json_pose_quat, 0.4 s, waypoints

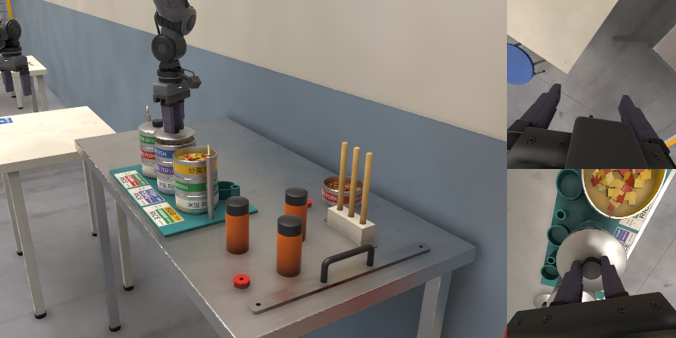R 198 -484 193, 0 0 -100, -100 -6 0, 30. L 257 296 179, 0 0 -100, 0 -100 0, 94. Base. Camera -748 -1339 583, 78 50 -38, 54 -84 0
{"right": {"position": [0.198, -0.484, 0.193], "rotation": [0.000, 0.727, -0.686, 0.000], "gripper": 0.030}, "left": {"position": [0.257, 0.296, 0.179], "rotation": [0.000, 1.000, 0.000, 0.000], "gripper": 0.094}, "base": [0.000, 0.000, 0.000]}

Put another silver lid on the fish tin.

{"right": {"position": [0.200, -0.484, 0.176], "gripper": 0.000}}
